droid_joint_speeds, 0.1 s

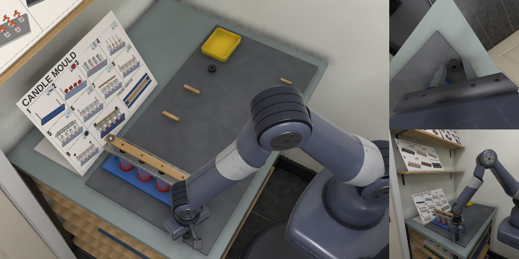R joints -45 53 92 0 35 61, 373 312 23, 0 0 -100, 29 96 0, 40. Torso joints 588. Base. Camera 102 642 1166, 34 -44 -83, -79 -62 1

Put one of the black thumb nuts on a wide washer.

[0.00, 0.00, 0.00, 0.00, 0.00, 0.00, 0.78, 0.000, 0.000, 0.000, 0.00]
